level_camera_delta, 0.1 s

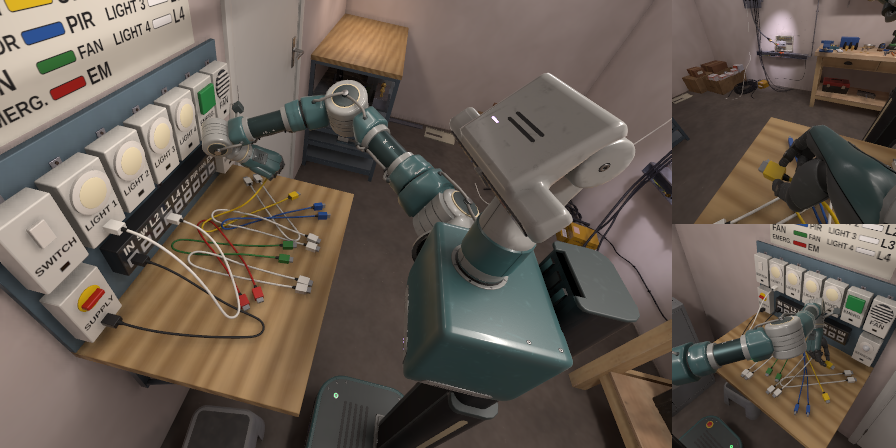R -106 589 793, 6 81 58, 99 2 -13, 8, tips 13 31 124, 16 62 125, 7 44 64, -10 41 57, -21 41 52. Base. Camera 738, 11 71 70, 99 -15 0

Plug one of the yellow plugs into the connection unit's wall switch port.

R479469452501475499492t507535484i507466482m500500500r500501499l500501499 B500500500
